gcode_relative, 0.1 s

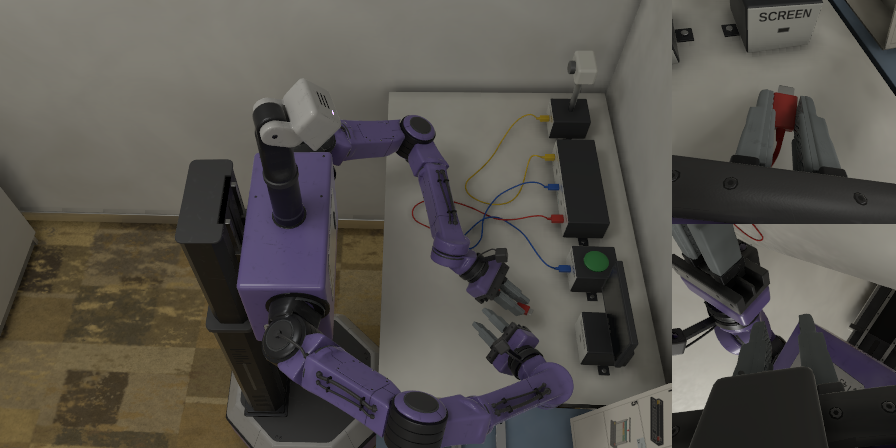R 454 -117 895, -46 82 -34, -53 -56 -63, 26. L 545 -49 834, 76 -41 -50, -47 -88 1, 20. Base. Camera 238 -763 2224, -7 56 -83, 100 4 -6

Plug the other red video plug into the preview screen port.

T1 G91 G1 X-10.0 Y-15.4 Z7.2 A-2.7 B4.7 C-2.0 S26.4
T2 G91 G1 X15.8 Y-10.9 Z-5.4 A0.5 B1.4 C5.0 S0.0
